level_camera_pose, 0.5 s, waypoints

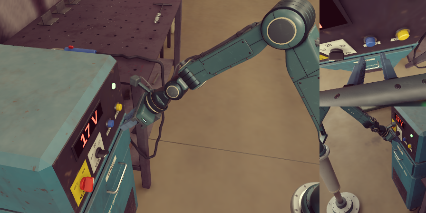R -116 587 588, -69 71 14, 19 0 98, 32. Camera 1554, -1 67 75, 100 2 0
R471647397431571514519500598032

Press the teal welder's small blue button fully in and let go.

R481635395431571514519500598110
